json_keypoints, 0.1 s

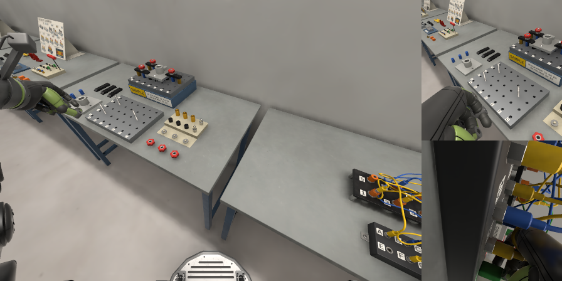R 72 -720 49, -44 -79 -42, 87 -49 1, 11, tips 18 29 106, 17 67 107, 7 43 75, -10 40 66, -21 39 59. L 463 365 339, 30 -36 -89, -76 -65 0, 11, tips 17 -29 106, 17 -66 107, 7 -44 74, -10 -40 66, -21 -39 59. Base. Head 0 48. Camera 98 0 618, 67 0 -74, 0 -100 0
{"right": {"points": [125.8, -625.1, 99.4, 58.9, -712.2, 48.5, 86.1, -727.7, 48.8], "thumb": [17.8, 28.6, 106.3], "index": [17.3, 66.6, 107.3], "middle": [6.6, 43.4, 74.6], "ring": [-9.6, 39.7, 65.7], "little": [-21.0, 39.1, 59.4]}, "left": {"points": [427.2, 407.2, 445.2, 451.4, 354.5, 339.0, 475.1, 374.6, 338.9], "thumb": [17.2, -28.5, 106.4], "index": [17.4, -65.6, 107.4], "middle": [6.5, -43.6, 73.8], "ring": [-9.9, -40.3, 65.7], "little": [-21.1, -39.0, 59.2]}, "base": [0.0, 0.0, 0.000], "head": [0.000, 0.839]}

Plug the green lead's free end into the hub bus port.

{"right": {"points": [128.7, -620.2, 106.5, 61.7, -707.3, 55.9, 88.8, -722.7, 56.1], "thumb": [17.8, 28.9, 106.2], "index": [17.3, 65.8, 107.2], "middle": [5.6, 43.4, 74.6], "ring": [-9.7, 39.7, 65.8], "little": [-21.5, 39.5, 58.7]}, "left": {"points": [427.2, 406.9, 445.2, 451.2, 354.0, 339.1, 475.2, 374.3, 339.0], "thumb": [16.5, -28.6, 106.0], "middle": [6.5, -43.6, 74.0], "ring": [-9.9, -40.2, 65.2], "little": [-21.6, -39.0, 59.2]}, "base": [0.0, -0.2, 0.000], "head": [-0.001, 0.837]}
